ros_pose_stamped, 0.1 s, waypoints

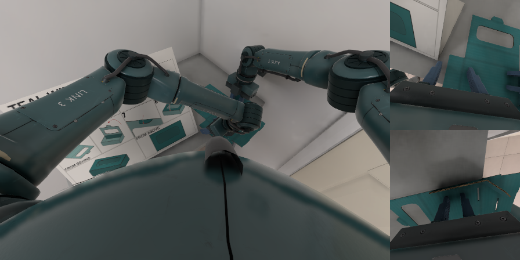R 575 -98 815, -11 9 -99, -65 -76 0, 26. L 453 -5 821, 37 46 -81, 78 -63 0, 60. Base. Head 7 57. Camera 97 9 1330, 54 7 -84, 12 -99 0
right_pose: {position: {x: 0.5749, y: -0.0985, z: 0.8148}, orientation: {x: -0.937, y: 0.343, z: 0.067, w: 0.023}}
right_gripper: {position: 0.0257}
left_pose: {position: {x: 0.4528, y: -0.0052, z: 0.8209}, orientation: {x: -0.858, y: -0.410, z: -0.280, w: 0.133}}
left_gripper: {position: 0.0598}
base: {forward: 0.0000, left: 0.0000, turn_left: 0.000}
head: {pan: 0.122, tilt: 0.995}

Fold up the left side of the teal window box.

right_pose: {position: {x: 0.5748, y: -0.0984, z: 0.8051}, orientation: {x: -0.934, y: 0.349, z: 0.069, w: 0.024}}
right_gripper: {position: 0.0260}
left_pose: {position: {x: 0.4554, y: -0.0056, z: 0.8129}, orientation: {x: -0.859, y: -0.409, z: -0.279, w: 0.132}}
base: {forward: -0.0004, left: -0.0006, turn_left: 0.000}
head: {pan: 0.120, tilt: 0.990}
